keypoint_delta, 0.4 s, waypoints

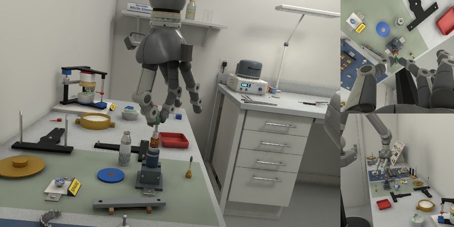R -4 157 568, 5 100 6, 62 -8 78, 8, tips 0 -18 176, 30 107 170, 0 13 178, -30 107 170. Camera 1181, 4 26 96, 99 -13 0

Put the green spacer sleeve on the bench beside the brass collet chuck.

R506461501506499506496500493t500505498i500499501m500495498r500499501
